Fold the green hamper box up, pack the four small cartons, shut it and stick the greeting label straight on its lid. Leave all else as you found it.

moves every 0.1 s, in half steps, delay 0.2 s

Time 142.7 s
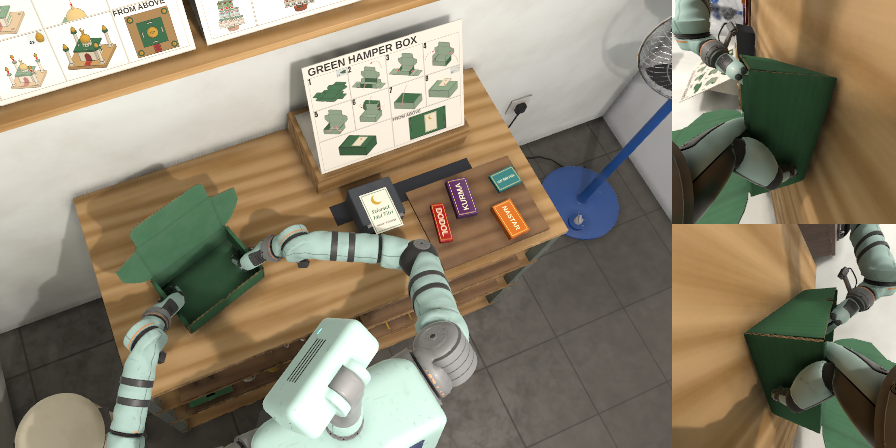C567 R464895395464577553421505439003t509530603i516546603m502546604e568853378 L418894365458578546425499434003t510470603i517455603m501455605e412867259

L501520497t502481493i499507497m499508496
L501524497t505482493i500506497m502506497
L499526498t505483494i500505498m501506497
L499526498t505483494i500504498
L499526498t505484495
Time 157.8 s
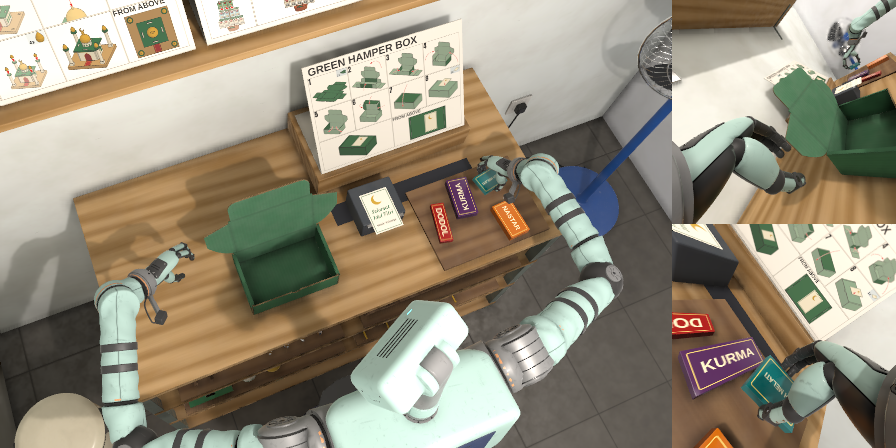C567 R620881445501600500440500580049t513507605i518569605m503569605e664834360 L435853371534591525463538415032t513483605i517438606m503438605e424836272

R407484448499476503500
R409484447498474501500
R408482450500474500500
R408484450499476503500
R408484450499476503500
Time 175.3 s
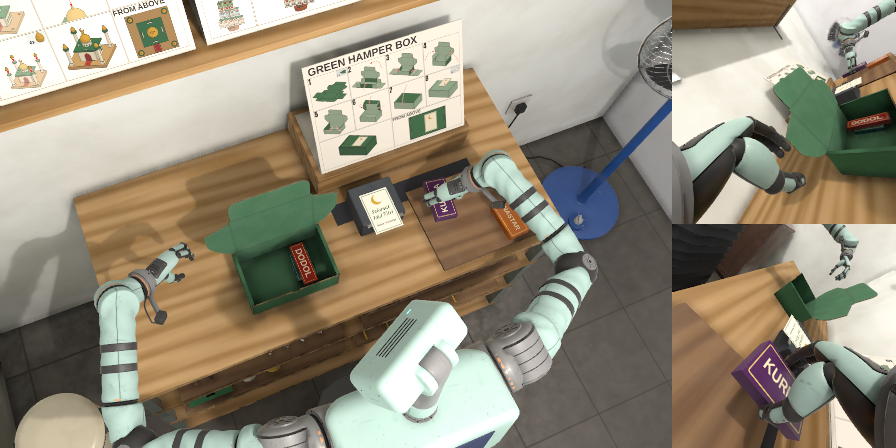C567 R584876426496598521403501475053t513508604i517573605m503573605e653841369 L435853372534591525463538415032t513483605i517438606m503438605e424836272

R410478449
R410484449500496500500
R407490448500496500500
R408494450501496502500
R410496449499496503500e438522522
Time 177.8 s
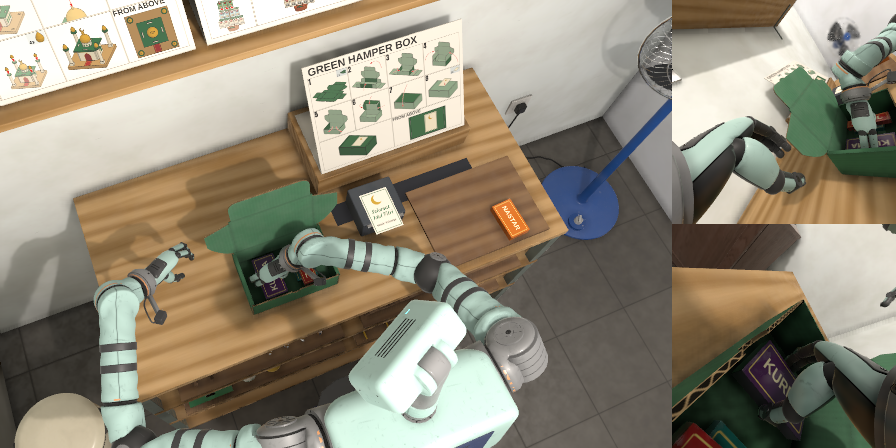C567 R481897380492598519407500462053t512508604i518573605m503573605e577856371 L435853372534591525463538415032t513483605i517438606m503438605e424836272

hold
hold
R505498502
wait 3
Rt500511500i500492500m500496500
R504496500t501500500i500499500m500499500
R504490500t500499500i500501500m500501500
R504478500t500499500i500502500m500502500
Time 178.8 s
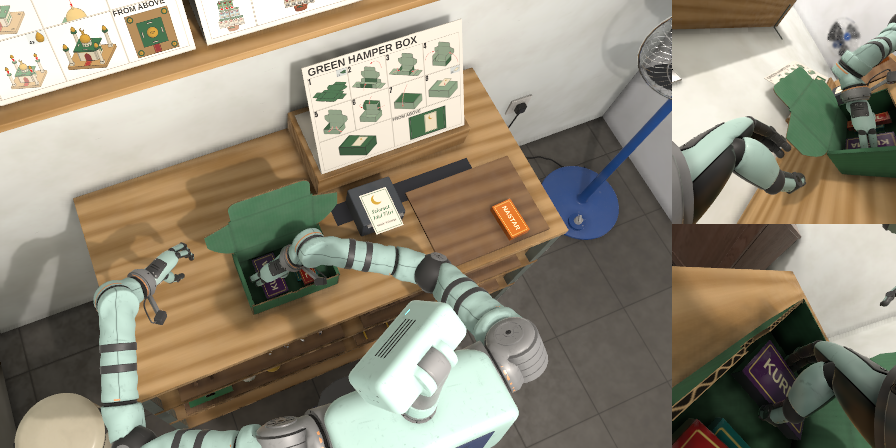C567 R481897381492598520407500462053t512508604i518573605m503574605e577856371 L435854371534591525463538415032t513483605i517438606m503438605e424836272

R514444502t500499500i500502500m500503500
R528416509t500498500i500503500m500503500
R550420517t500491500i500508500m500508500
R570434523t500487500i500511500m500512500 L504494500500498500500
R585452527500498500500m500509500 L513484509501492502500
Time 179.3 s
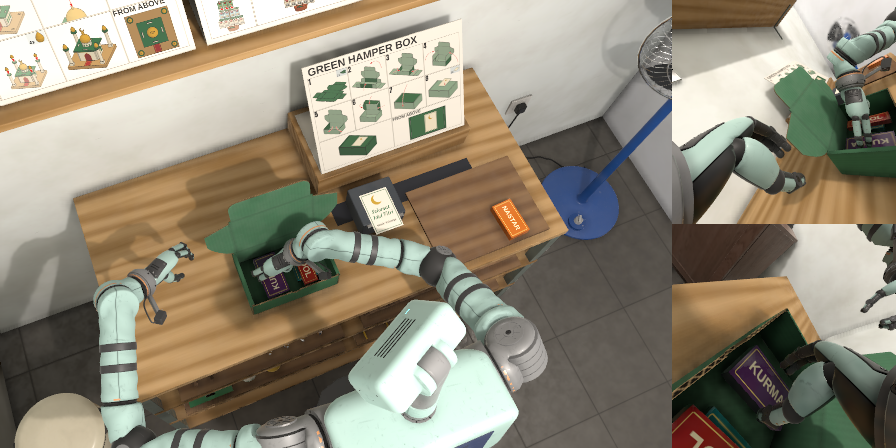C567 R485886382492598520407500462059t512505605i518576605m503577606e581853375 L435854372534591525463538415032t513483605i517438606m503438605e424836272

R596466530m500504499e579498518 L523472516500486504500
R601482532500498500500 L526466519500484504500
R603492532502498499500 L527466520500482504500
R601494532502498499500 L525468521500482504500
R601496532500498500500 L525468519502482504500
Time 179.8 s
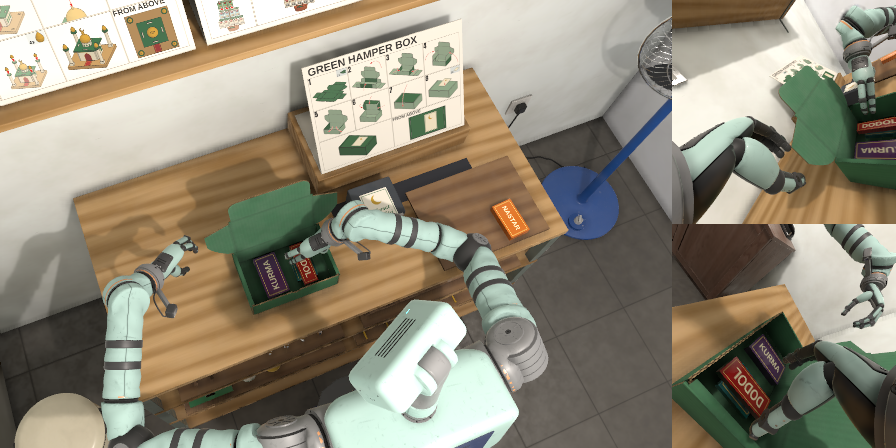C567 R508875390491597521408499461081t512492604i518587605m503587605e602850381 L439849375530591528470537412032t513483605i517438606m503438605e423833272

R603498532500498500500 L525468519502484504500
R604498529503498501500e586496480 L527466520500484504500
R605500526e583496475 L527466520500482504500
R606504524500498500500e581490471 L525468521500482504500
R605504522502498499500e577486466 L525468521500484504500
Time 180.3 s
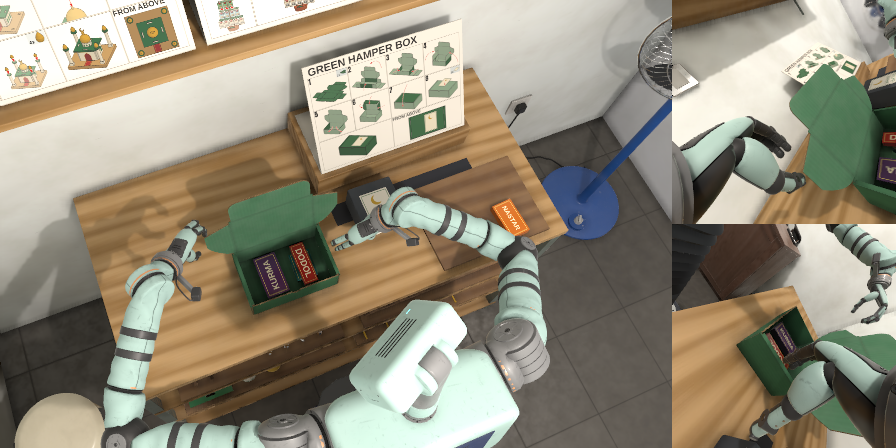C567 R535874399489597523408499460081t512492604i518587605m503587605e627849379 L445841381521592532484536408032t513483605i517438606m503438605e421825276

R605504522502498499500 L527468520502484504500
R605506522 L526468519502482504500
R605508522500498500500 L525468519500482504500
R605508522502498499500 L525470521500482504500
R605508522 L525472521502482504500
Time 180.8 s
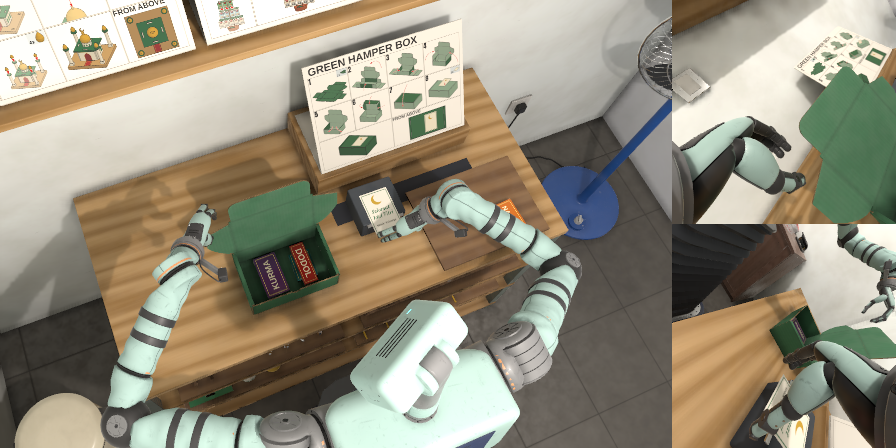C567 R567876406488596524409499458081t512492604i518587605m503587605e653844366 L452832388511593535500535406032t513483605i517438606m503438605e422820286

R603510523500500500500e541488461 L523478520502484504500
R603510523503498501500e534492464 L523484520500484504500
R605510522e530488469 L525488519500482504500
R605508522 L525488519500482504500
R603508523502500499500 L525486519500484504500
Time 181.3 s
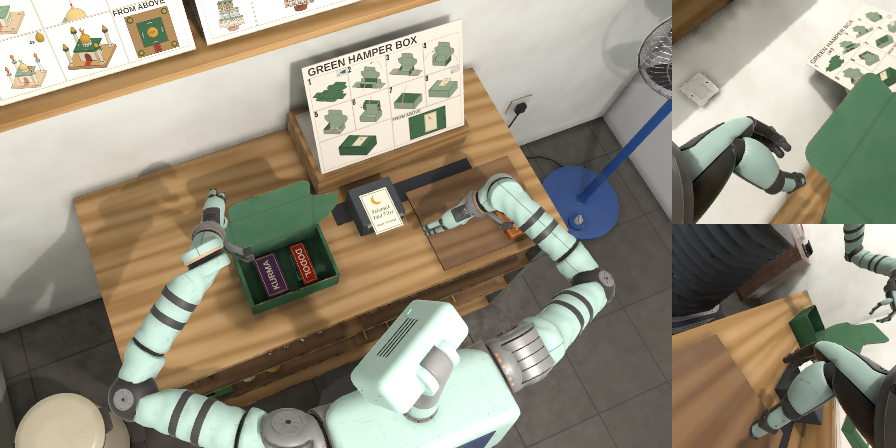C567 R592879412487596526410499457081t512492604i518587605m503587605e663840357 L458827394502593536513535407032t513483605i517438606m503438605e424819296

R603510523502498499500 L525486519502484504500
R604510520502498499500 L523486520503482505500
R602508521 L523488520500482504500
R603508523502500499500 L525488519500482504500
R595508520 L522488519500484504500
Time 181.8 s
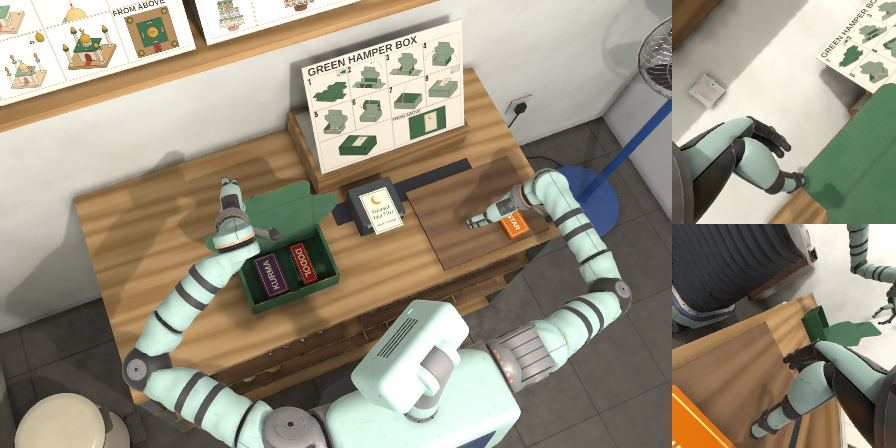C567 R624882420486595527410499455081t512492604i518587605m503587605e669836351 L465824401491593536528537411032t513483605i517438606m503438605e431817311

R560504510502500499500 L514492511
hold
hold
hold
L498496496
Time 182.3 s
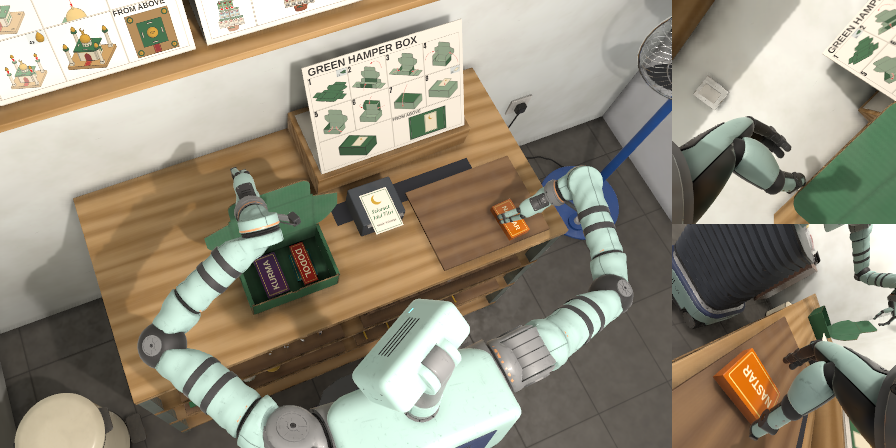C567 R640884423485595528411499455081t512492604i518587605m503587605e669836352 L469823405486593534535537414032t513483605i517438606m503438605e435816317

hold
L498496496
R498496496
hold
R498496496
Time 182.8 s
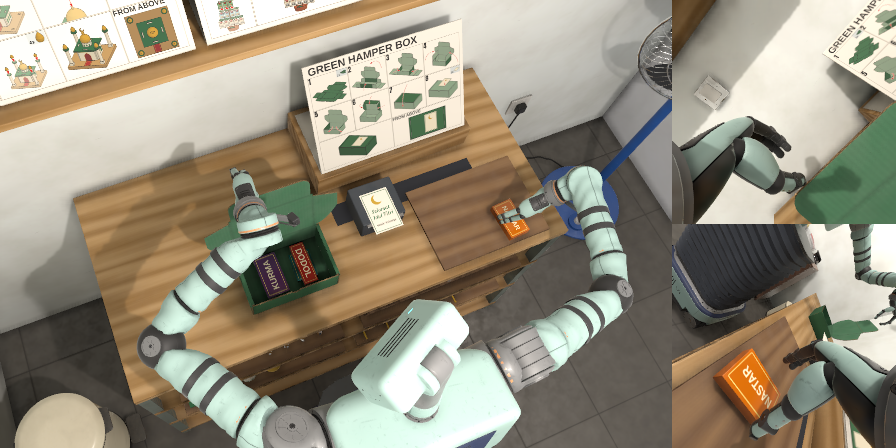C567 R640884423486595528411500455081t512492604i518587605m503587605e669836352 L468822405486593534535537414032t513483605i517438606m503438605e434815317

hold
hold
R496524497t501507500i500496500m500494500 L501526493502498499500t500494500i500506500m501504501
R496548497 L503552488
R496546497t500506500i500496500m500494500 L503548488t500494500i501506500m500505500
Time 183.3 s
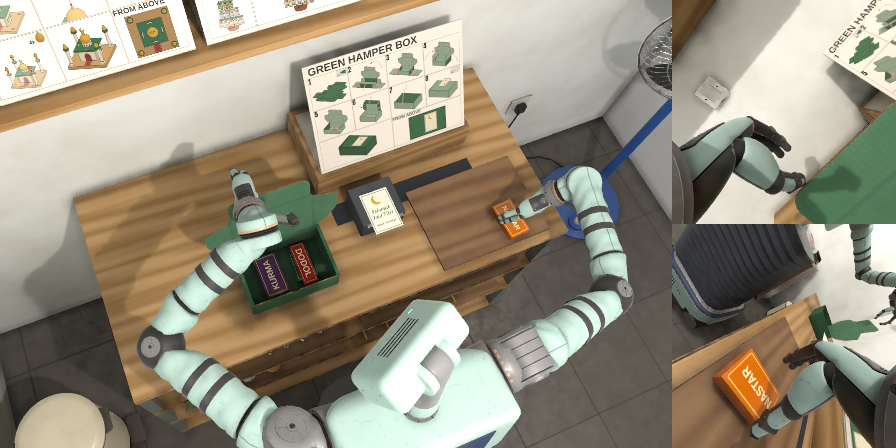C567 R640885423486595528411500455081t512492604i518586605m503587605e669836352 L468823405486593535535537414032t513483605i517439606m503438605e434815317

R498534496t500506500i500496500m500494500 L500532491t500494500i501506500m500506500
R500518496t500506500i500495500m500494500 L501518493t500495500i500506500m500506500
R500506496t500506500i500495500m500495500 L502508495t500494500i500506500m500506500
Rt500506500i500496500m500495500 L500504496t500494500i500506500m500506500
Rt500506500i500495500m500495500 L498502496t500494500i500506500m500506500
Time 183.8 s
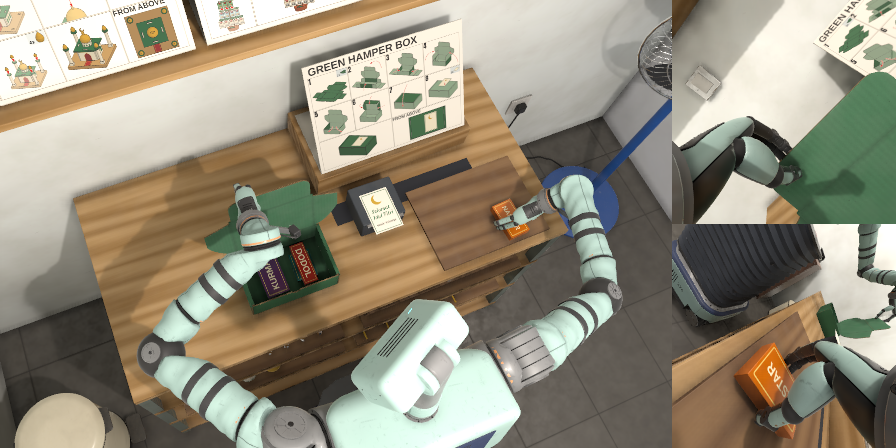C567 R639895423486595528411500455062t513503604i518578605m503577605e666842352 L469834403486593535536538414014t513474605i518449606m504447606e434822315

Rt500502500i500495500m500495500 L499502498t500494500i500507500m500506500
Rt500500501i500495500m500500501 L499502498t500497499i500503499m500506499
Rt500509500m500498500 L498504496t501492497i499508497m500503498
Rt501527496i500487499m500493499 L500506496504500503500t503477489i498518492m500506496
Rt503541489i499477497m500487498 L500508496508500503500t505465480i497525487m501511494
